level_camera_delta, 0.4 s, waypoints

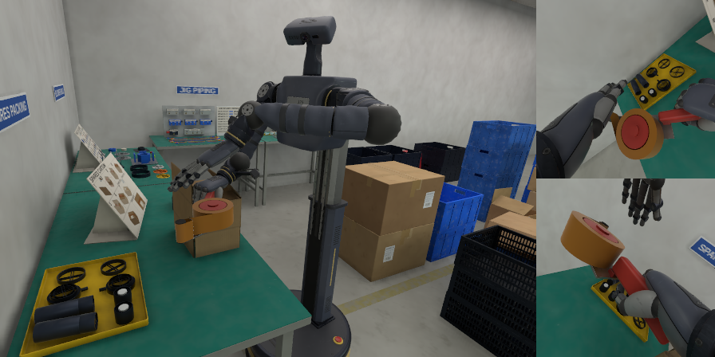R -185 401 860, -23 91 -34, -62 -40 -67, 0, tips 41 63 102, 20 38 75, 5 40 73, -10 38 59, -22 38 54. L -136 277 756, 1 100 -2, 91 -1 41, 30, tips 58 -103 74, 26 -143 97, 4 -153 104, -17 -145 97, -40 -123 85. Base. Camera 625, 1 30 95, 100 -5 0

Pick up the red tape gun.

R504496501498500500500t493511495i500504477m504502480r500500500l501500500 L505498501500501501499t496499500i500500500m501498496r500500500l500500500 B428494594
